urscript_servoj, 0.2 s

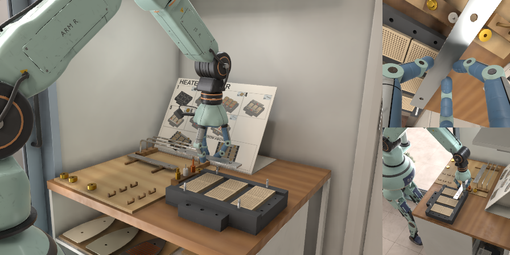R joints 5 35 89 2 49 -6, 542 -45 96, 0 1 -100, 100 -1 0, 28, tips 0 -29 147, 16 10 144, -16 10 145. Torso joints 291. Base. Camera -246 -577 405, 77 59 -24, 61 -79 2
servoj([0.0878, 0.6071, 1.5546, 0.0329, 0.8600, -0.0978])
rq_move(205)
set_thumb([0.000, -0.029, 0.147])
set_index([0.016, 0.010, 0.144])
set_middle([-0.016, 0.010, 0.145])
set_torso([0.291])
set_base([0.000, 0.000, 0.0000])

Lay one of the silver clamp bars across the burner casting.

servoj([0.1756, 0.6375, 1.4916, 0.0378, 0.8946, -0.2014])
rq_move(232)
set_thumb([0.000, -0.012, 0.140])
set_index([0.015, -0.001, 0.141])
set_middle([-0.014, -0.001, 0.141])
